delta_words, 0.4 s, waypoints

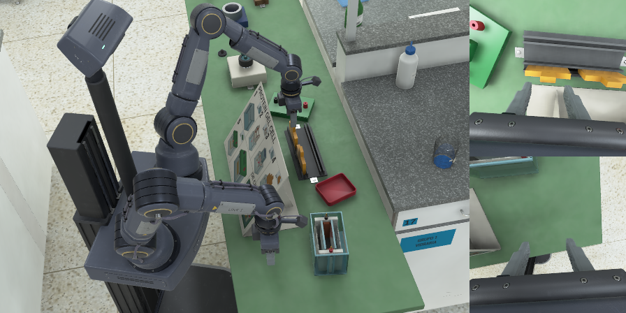R -16 1366 873, 0 100 1, 1 1 -100, 57. L 79 1413 1435, 0 100 0, 15 0 -99, 50. Base. Camera 1537, -6 74 67, 100 8 0

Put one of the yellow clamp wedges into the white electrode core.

R right 0 L right 1 down 43 tipaway 0 close 27 B500500500
